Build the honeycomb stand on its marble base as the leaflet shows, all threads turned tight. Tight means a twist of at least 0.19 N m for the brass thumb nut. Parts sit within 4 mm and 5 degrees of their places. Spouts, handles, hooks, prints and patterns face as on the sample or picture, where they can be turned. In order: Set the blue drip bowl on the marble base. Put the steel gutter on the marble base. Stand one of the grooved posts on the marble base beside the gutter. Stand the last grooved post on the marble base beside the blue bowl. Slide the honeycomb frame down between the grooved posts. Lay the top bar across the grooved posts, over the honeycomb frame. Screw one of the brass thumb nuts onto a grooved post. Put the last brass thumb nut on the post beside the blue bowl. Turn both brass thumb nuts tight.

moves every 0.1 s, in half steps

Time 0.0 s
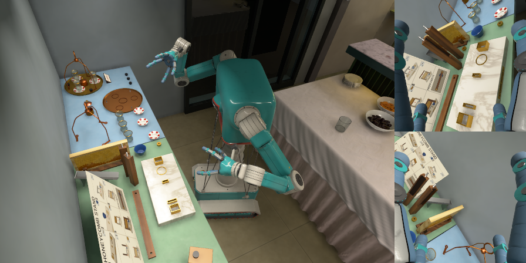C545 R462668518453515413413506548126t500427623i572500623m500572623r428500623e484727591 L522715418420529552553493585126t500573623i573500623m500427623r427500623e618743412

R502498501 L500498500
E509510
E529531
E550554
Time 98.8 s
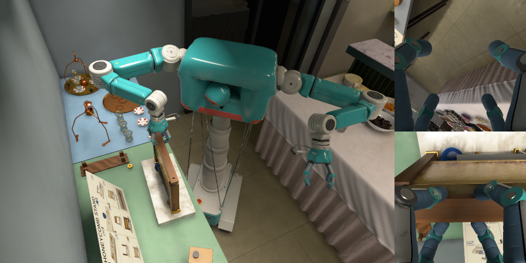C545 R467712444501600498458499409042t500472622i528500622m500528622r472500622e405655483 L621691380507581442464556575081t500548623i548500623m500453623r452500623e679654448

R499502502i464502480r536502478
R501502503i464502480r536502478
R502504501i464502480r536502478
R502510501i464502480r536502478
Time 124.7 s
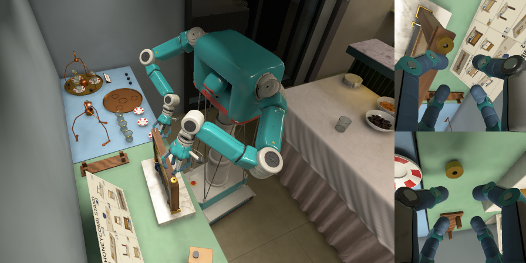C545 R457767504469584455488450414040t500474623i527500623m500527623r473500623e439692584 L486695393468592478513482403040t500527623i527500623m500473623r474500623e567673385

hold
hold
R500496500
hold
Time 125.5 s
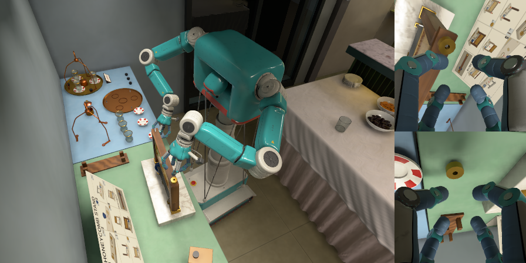C545 R457768503471586457488452413040t500474623i527500623m500527623r473500623e438692582 L486696393471594481513484402040t500527623i527500623m500473623r474500623e566673385

R497512493518500488500 L501530496516498479500e483484501
R496516492523500484500 L499534494519498474500e476488503
R496520492527500482500 L499540494519498472500e469490506
R496520492528500480500 L499542494517498475500e471492507
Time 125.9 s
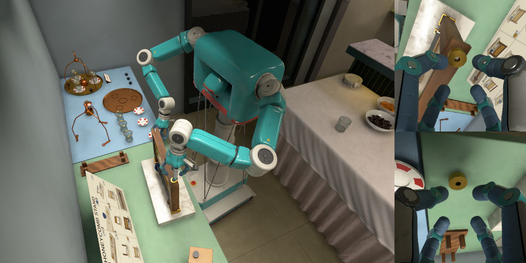C545 R456772502481594472483468407040t500474623i527500623m500527623r473500623e436688574 L486704392489599493512495401040t500527623i527500623m500473623r474500623e561671386

R496520492528500480500 L499542494515498481500e476500508
R496520492527500482500 L501536498509500489500
R496520492527500482500 L502530501
R497524493522500486500 L502516501
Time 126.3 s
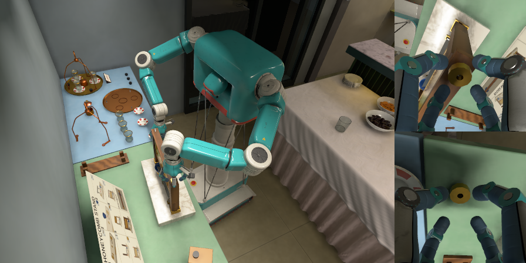C545 R455777500494599491481490402040t500474623i527500623m500527623r473500623e436686563 L486713391498600501512501401040t500527623i527500623m500473623r474500623e558672387

R499530494517500489500
R500530500509500494500
R502524501
R502514501
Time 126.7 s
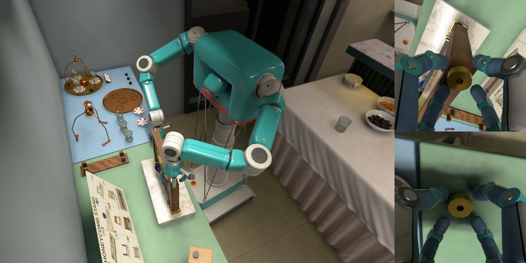C545 R455784500500600499480499402040t500474623i527500623m500527623r473500623e439690559 L486714391498600501512501401040t500527623i527500623m500473623r474500623e558672387

R500502500500500500500
hold
Rt500504500i495500500m500496500r503500500 Lt500496500i496500500m500504500r503500500
Rt500505500m500495500r504500500 Lt500495500m500505500r504500500
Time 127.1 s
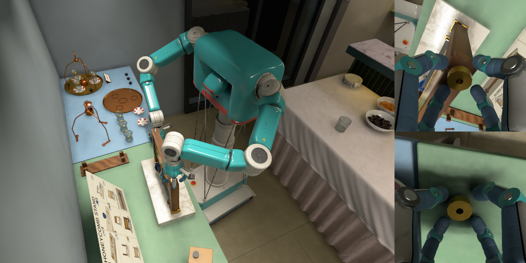C545 R455784500500600499480499402039t500474623i526500623m500526623r473500623e439690559 L486714391498600501512501401039t500526623i526500623m500474623r474500623e558672387

R502498501i495500500m500495500 Lt500495500i496500500
Rt500505500i494500500m500495500r504500500 Lt500495500i496500500m500505500r504500500
Rt500505500i495500500m500495500r504500500 Lt500495500i496500500m500505500r504500500
Ri494500500m500495500r504500500 Lt500495500i496500500m500505500r504500500
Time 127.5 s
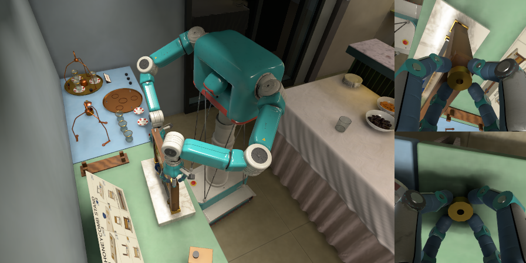C545 R455784500500600499480499402027t500481623i520500624m500520623r478500623e439690559 L486714391498600501512501401026t500520623i521500623m500480623r478500623e558672387

Rt500505500i494500500m500494500r504500500 Lt500495500i495500500m500505500r504500500
Rt500499500i499500500m500499500r504500501 Lt500500499i495500500m500500499r504500500
Ri500500499m500500499r504500500 Lt500501499i501500500m500500499r504500500
Rt500513494i481500490m500481490r516500492 Lt500492497i491500496m500511496r508500497
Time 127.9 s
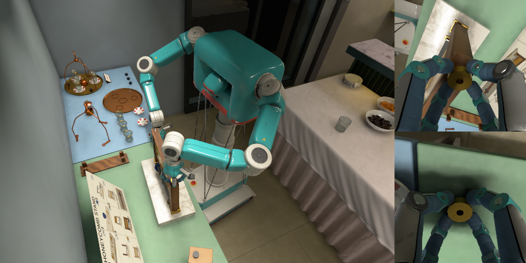C545 R455784500500600499480499402026t500481624i519500624m500519624r481500624e439690559 L486714391498600501512501401025t500519623i519500624m500480623r481500623e558672387

Rt500524486i466500477m500467477r530500479 Lt500479489i474500484m500528484r524500485
Rt500524485i466500476m500467477r530500478 Lt500471481i462500471m500539471r536500471
Rt500523486i467500477m500468478 Lt500476485i469500478m500533477r530500478
Rr529500480 Lt500477486i470500479m500532478r529500480
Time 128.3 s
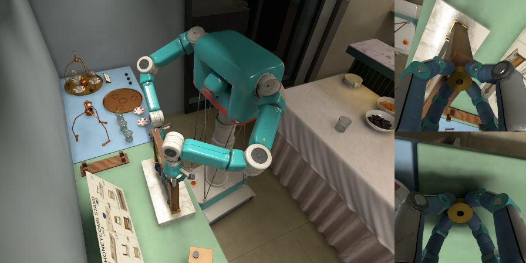C545 R455784500500600499480499402020t500484622i516500623m500517622r483500622e439690559 L486714391498600501512501401020t500516623i517500622m500483623r484500622e558672387

hold
hold
hold
hold
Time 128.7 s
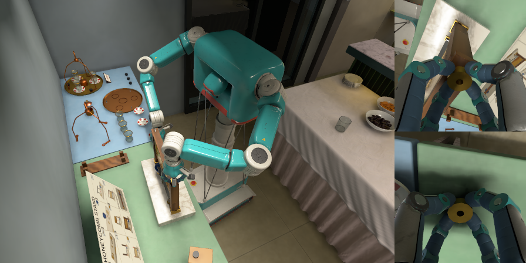C545 R455784500500600499480499402020t500484622i516500623m500517622r483500622e439690559 L486714391498600501512501401020t500516623i517500622m500483623r484500622e558672387

L501496503
hold
L501494503
hold
hold
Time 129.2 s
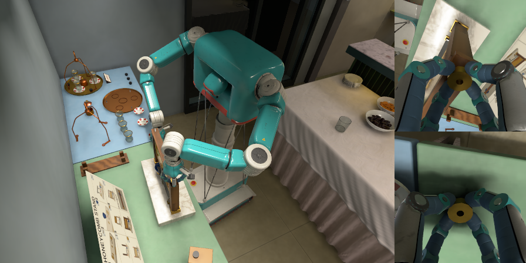C545 R455784500500600499480499402020t500484622i516500623m500517623r483500622e439690559 L486714391498600501512501401020t500516623i517500622m500483623r484500622e558672387

R502486501r528500481
R502474501
R499462502
R502456501e486472503
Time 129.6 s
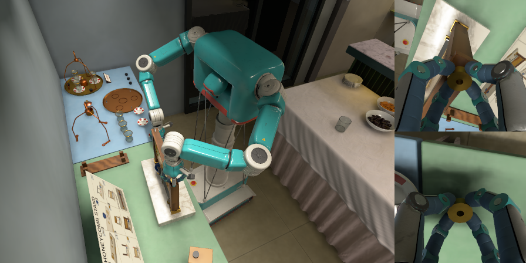C545 R455780500500600499480499402020t500484622i516500623m500517622r483500622e438688559 L486714391498600501512501401020t500516623i517500622m500483623r484500622e558672387

R502462501t500525483i464500472m500465474r532500477e488474499
R502472501t500527481i461500468m500462469r535500473
R502484501t500530478i459500463m500459465r537500469
hold
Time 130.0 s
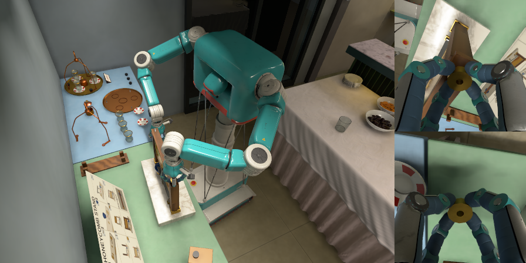C545 R455774500500600499480499402020t500484622i516500623m500517622r483500622e436684560 L486714391498600501512501401020t500516623i517500622m500483623r484500622e558672387

Lt500477485i470500480m500533477r528500481
hold
hold
hold
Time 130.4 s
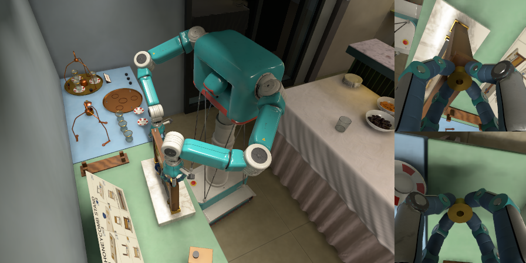C545 R455774500500600499480499402020t500484622i516500623m500517622r483500622e436684560 L486714391498600501512501401020t500516623i517500622m500483623r484500622e558672387

hold
R502498504
hold
hold
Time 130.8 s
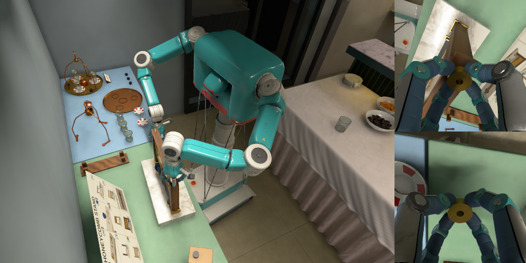C545 R455775500500600499480499402020t500484622i516500623m500517622r483500622e436684560 L486714391498600501512501401020t500516623i517500622m500483623r484500622e558672387

hold
R501480498500496500500
R502462494500490500500
R502438489500484500500
